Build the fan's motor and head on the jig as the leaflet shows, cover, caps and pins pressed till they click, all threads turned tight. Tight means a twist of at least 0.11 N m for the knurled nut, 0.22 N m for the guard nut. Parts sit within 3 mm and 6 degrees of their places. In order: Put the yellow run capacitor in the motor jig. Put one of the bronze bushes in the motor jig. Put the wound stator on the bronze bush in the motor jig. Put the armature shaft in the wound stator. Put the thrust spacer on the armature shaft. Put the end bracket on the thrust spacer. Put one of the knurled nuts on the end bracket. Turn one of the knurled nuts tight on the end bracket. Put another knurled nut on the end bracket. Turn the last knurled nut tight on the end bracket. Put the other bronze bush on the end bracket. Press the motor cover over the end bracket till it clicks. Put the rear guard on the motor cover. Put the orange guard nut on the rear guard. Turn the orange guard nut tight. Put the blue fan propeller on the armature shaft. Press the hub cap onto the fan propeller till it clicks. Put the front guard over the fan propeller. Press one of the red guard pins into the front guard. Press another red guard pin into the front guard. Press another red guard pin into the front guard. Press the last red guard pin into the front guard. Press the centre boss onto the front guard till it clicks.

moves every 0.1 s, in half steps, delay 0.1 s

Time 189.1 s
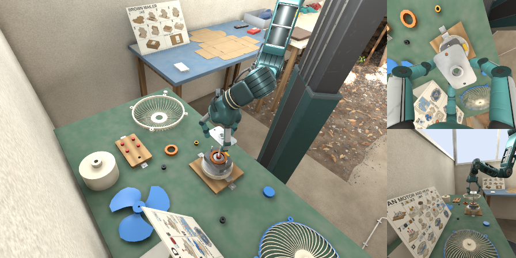C544 R531630371500600500593500463072t500457652i542524652m464521652e573590423

R500504500500498500500i484497498m510499498
R502522496i484497498m510499498
R502540496502496499500i485497498m510499498
R503546497i485497498m510499498
R502540499500498500500i485497498m510499499
R500524500i484497498m510499499
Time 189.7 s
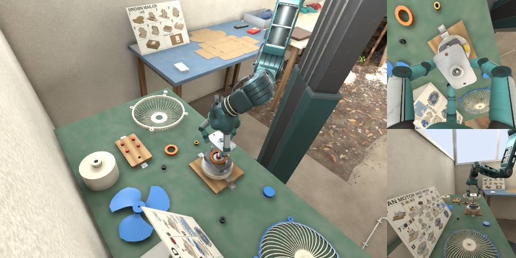C544 R531637370501600501594499465072t500457652i542524652m464521652e573590424

Ri484497498m510499499
Ri484497498m511499498
Ri484497498m511499498
Ri484497498m511499498
R500504500i485497498m511499498
R500510500i485497498m511499498
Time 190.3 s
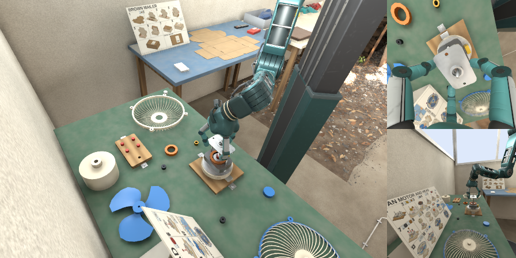C544 R531639370500600500594500466072t500457652i542524652m464521652e574590424

R501512502i484497498m511499498
R500510500i484497498m511499498
R500510500i484497498m511499498
R500512500i485497498m511499498
R500512500i485497498m511499498
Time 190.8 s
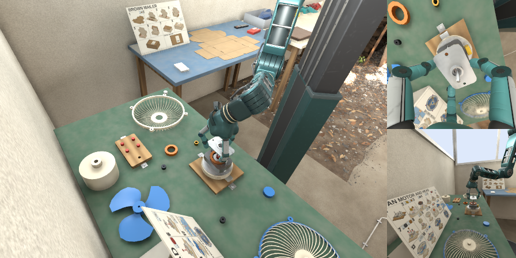C544 R531642370500600500594500466072t500457652i542524652m464521652e574590424

R500512500i485497498m511499498
R500510500i484497498m511499498
R500510500i484497498m511499498
R500510500i485497498m511499498
R500512500i485497498m511499498
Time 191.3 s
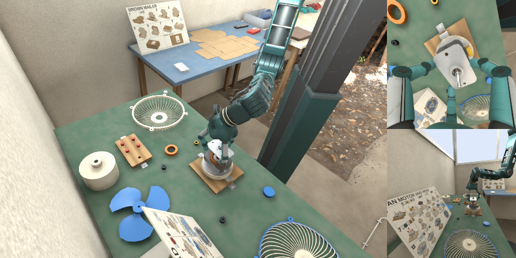C544 R531646370500600500594500466072t500457652i542524652m464521652e574590424

R500512500i485497498m511499498
R501512502i484497498m511499498
R501510502i484497498m511499498
R500510500i485497498m511499498
R500510500i485497498m511499498
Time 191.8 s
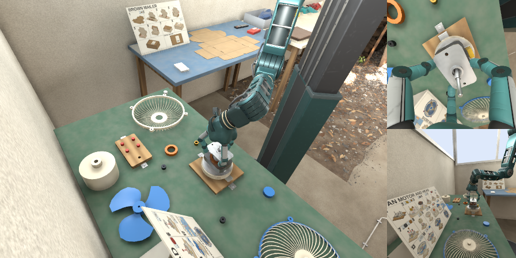C544 R532649370500600500594500466072t500457652i542524652m464521652e574590425

R500512500i485497498m511499498
R500512500i484497498m511499498
R500512500i484497498m511499498
R500510500i485497498m511499498
R500510500i485497498m511499498
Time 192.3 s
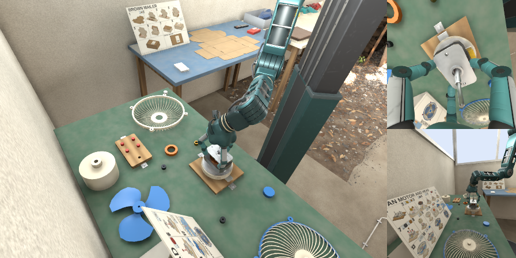C544 R531652370500600500594500466072t500457652i542524652m464521652e574590425

Ri485497498m511499498
R500502500i484497498m511499498
Ri485497498m511499498
Ri485497498m511499498
Rt500501500i488497499m508499499
Ri496499500m503500500
Rt500499500i501500500m499500500
Rt500498500m499501500
Rt500497500i501501500m498501500
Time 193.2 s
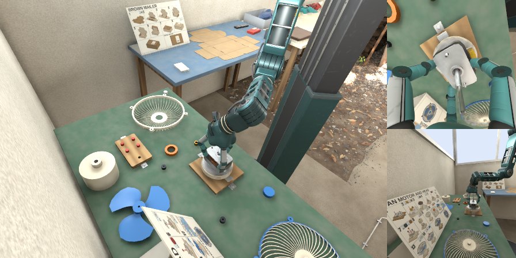C544 R531653370500600500594500466076t500456652i544525652m462522652e574590425

Rt500497500i501501500m498501500
Rt500494500i504502500m494503500
Rm494503500
Ri502501500
Ri499500500
R500496500i497499500
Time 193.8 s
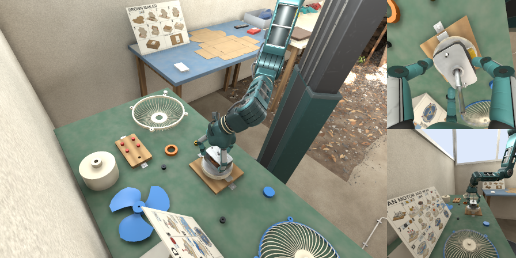C544 R531653370500600500594500466087t500450652i547527652m456525652e574590424

R500472500t500499500
R497442500t500499500
R484412500500498500500t500499500
R464398501500494500500t500500501
R428416500500488500500
